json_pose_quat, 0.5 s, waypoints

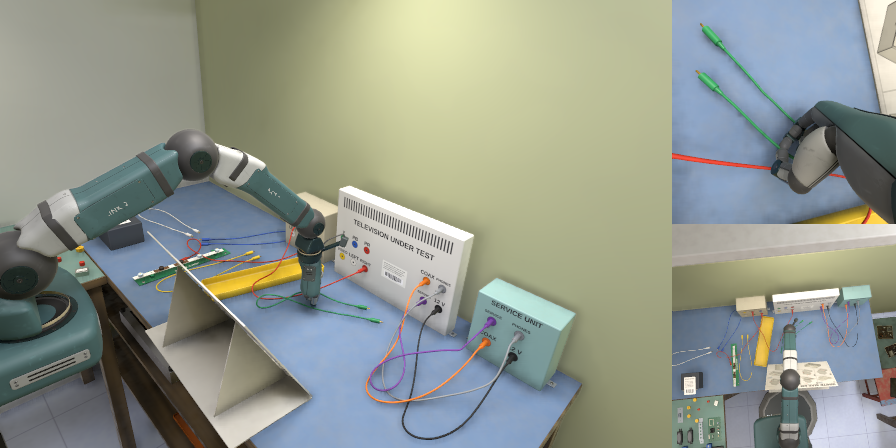R 688 -49 20, 49 35 -80, -64 -47 -60, 0, tips 18 39 107, 19 52 108, 7 45 63. Base. Camera 13 -795 720, 63 64 -43, 73 -68 5
{"arm": {"position": [0.688, -0.049, 0.020], "rotation": [0.283, -0.844, 0.431, -0.146], "gripper": 0.000, "thumb": [0.018, 0.039, 0.107], "index": [0.019, 0.052, 0.108], "middle": [0.007, 0.045, 0.063]}, "base": [0.000, 0.000, 0.000]}

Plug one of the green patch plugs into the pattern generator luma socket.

{"arm": {"position": [0.686, -0.046, 0.015], "thumb": [0.019, 0.046, 0.103], "index": [0.021, 0.046, 0.104], "middle": [0.007, 0.044, 0.063]}}
